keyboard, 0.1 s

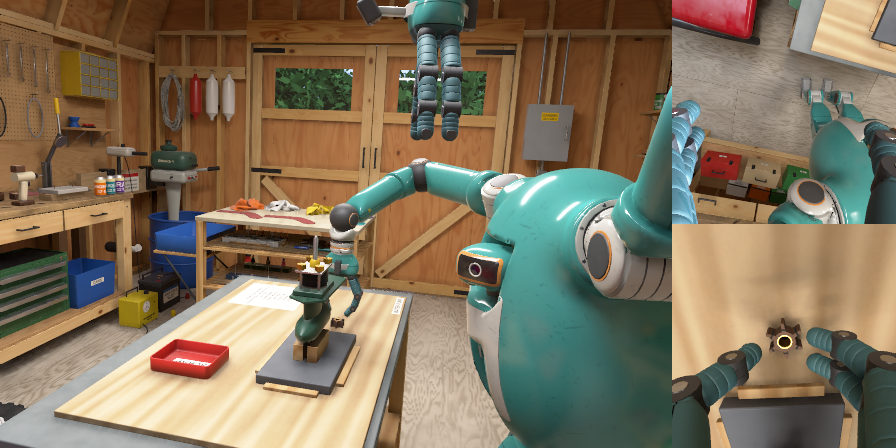R 26 425 1193, -1 100 -1, 97 1 -24, 36, tips 0 -27 146, 12 26 147, -12 26 146. L 98 -19 542, 0 100 0, 4 0 100, 126, tips 0 75 145, 12 -74 147, -12 -74 147. Base. Camera 485, 1 17 99, 100 -5 0

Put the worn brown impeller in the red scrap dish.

R> a2 f3 s1 e3
